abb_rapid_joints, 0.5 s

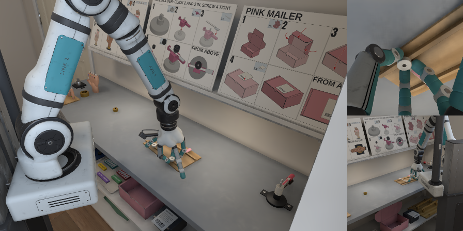R joints -17 19 133 1 22 -4, 440 120 23, 8 3 -100, 93 35 9, 19, tips 0 -17 147, 113 -37 129, 10 13 147, -12 15 147, -112 -36 129. Torso joints 607. Base. Camera 203 -615 654, 27 82 -50, 95 -31 1
MoveAbsJ [-17.2,19.3,133.2,0.6,22.3,-3.6], vmax, fine, tool0;
g_MoveTo 19.4;
Set_thumb [0.0,-17.4,147.2];
Set_index [112.6,-36.6,129.1];
Set_middle [10.3,13.3,147.5];
Set_ring [-11.5,15.0,147.5];
Set_little [-112.5,-36.4,129.5];
Set_torso [607.1];
Set_base [0.0,0.0,0.0];

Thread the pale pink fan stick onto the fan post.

MoveAbsJ [-16.8,16.9,133.4,0.1,24.3,-3.6], vmax, fine, tool0;
g_MoveTo 2.3;
Set_thumb [0.0,-7.2,140.8];
Set_index [101.9,-33.0,138.0];
Set_middle [3.2,5.1,141.1];
Set_ring [-4.4,6.8,141.1];
Set_little [-101.6,-32.8,138.6];
Set_base [-0.2,0.2,0.0];
